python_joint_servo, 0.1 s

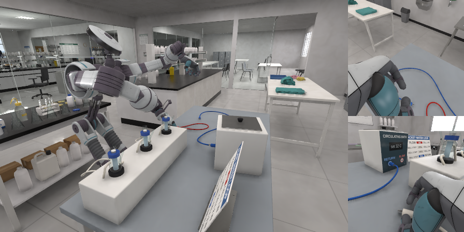R joints 128 25 -122 123 -143 96 -11, 685 -31 865, 47 20 -86, 59 -79 14, 14, tips 24 34 134, 26 83 135, 8 54 93. L joints 149 77 -94 127 -101 87 -63, 639 333 1184, 28 -47 -83, -56 -79 25, 10, tips 24 -37 133, 26 -80 135, 9 -54 93. Torso joints 396. Base. Camera 1146 -971 1360, -43 84 -33, 89 45 -2
right.servo_j([2.237, 0.433, -2.126, 2.155, -2.490, 1.672, -0.185])
right.gripper.move(0.014)
right.move_thumb(0.024, 0.034, 0.134)
right.move_index(0.026, 0.083, 0.135)
right.move_middle(0.008, 0.054, 0.093)
left.servo_j([2.600, 1.339, -1.648, 2.209, -1.757, 1.520, -1.095])
left.gripper.move(0.010)
left.move_thumb(0.024, -0.037, 0.133)
left.move_index(0.026, -0.080, 0.135)
left.move_middle(0.009, -0.054, 0.093)
torso.move(0.396)
base.move(0.000, 0.000, 0.000)

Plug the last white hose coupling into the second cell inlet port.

right.servo_j([2.233, 0.432, -2.127, 2.154, -2.492, 1.673, -0.183])
right.gripper.move(0.015)
right.move_thumb(0.024, 0.033, 0.134)
left.move_index(0.026, -0.079, 0.135)
